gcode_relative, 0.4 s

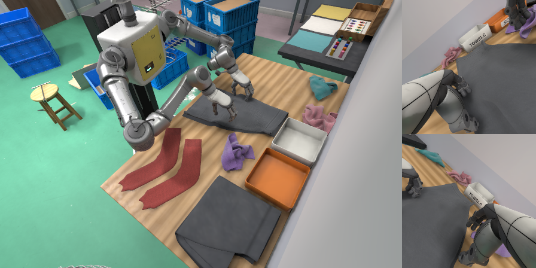R 599 -115 883, 0 0 -100, 100 7 1, 60, tips 12 13 134, 24 89 135, 7 89 135, -12 89 131. L 605 110 818, 2 0 -100, -99 12 -2, 60, tips 12 -13 134, 25 -89 135, 6 -89 135, -11 -89 131. Base. Camera 866 -761 1601, -34 53 -78, 89 46 -7

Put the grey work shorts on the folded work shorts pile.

T1 G91 G1 X-20.8 Y8.2 Z-22.5 A0.0 B-0.3 C-8.8 S59.2
T2 G91 G1 X0.0 Y0.0 Z0.0 A0.0 B0.0 C0.0 S60.4
T2 M100 (thumb) 0.0 0.3 -0.9
